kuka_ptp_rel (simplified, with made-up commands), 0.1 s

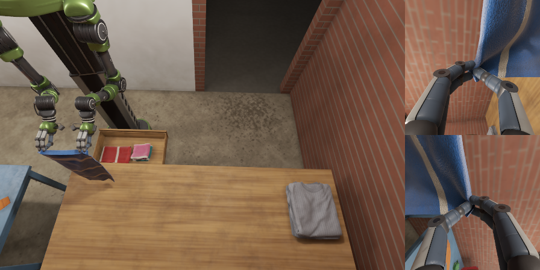R joints -30 -4 133 -26 -93 30, 554 -109 1291, 98 -17 -12, 12 -2 99, 0, tips 0 -9 144, 12 3 147, -12 2 145. L joints -17 -2 132 -4 -86 5, 590 93 1291, 98 -18 -12, -12 2 -99, 0, tips 0 10 143, 12 -3 146, -12 -5 145. Torso joints 835. Base. Camera 1107 620 2293, -45 7 -89, 15 99 0

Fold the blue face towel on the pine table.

R: PTP_REL {A1 -0.17, A2 -0.27, A3 0.27, A4 -0.10, A5 -0.07, A6 0.12}
L: PTP_REL {A1 -0.12, A2 -0.29, A3 0.28, A4 -0.08, A5 -0.01, A6 0.09}
